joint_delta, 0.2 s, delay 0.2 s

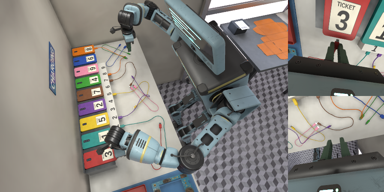R joints 134 66 -80 114 108 -109 53, 418 -333 1096, 1 1 -100, -1 -100 -1, 23. L joints 121 33 -91 73 92 -92 38, 616 242 960, 1 1 -100, -2 -100 -1, 11. Torso joints 406. Base. Camera 566 494 1857, -15 -51 -85, -96 29 0

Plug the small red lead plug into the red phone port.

R497499498498497502498500 L503472485442502513469489 T501
